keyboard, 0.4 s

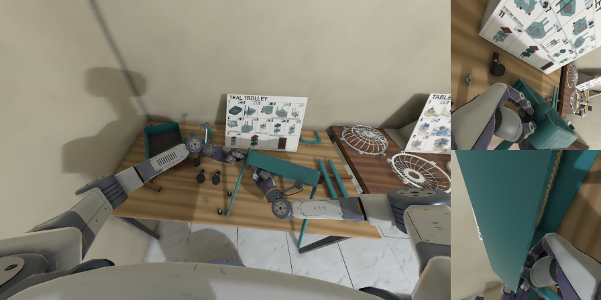R 113 539 391, -71 -36 60, 29 63 72, 0, tips 16 40 124, 16 52 126, 6 45 63, -11 44 55, -22 42 50. L 76 529 420, 93 0 -37, -25 -73 -63, 13, tips 16 -30 125, 24 -56 124, 7 -61 126, -10 -43 56, -22 -42 51. Base. Head 5 49. Camera 678, 0 76 65, 100 0 0

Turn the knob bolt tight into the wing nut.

R> z6 thumb 0 -27 6 index -5 32 9 middle 0 -1 3 ring -1 0 1 L> z18 thumb 0 21 3 index 2 -18 2 middle 0 -15 1 ring 0 1 2 little 0 1 1
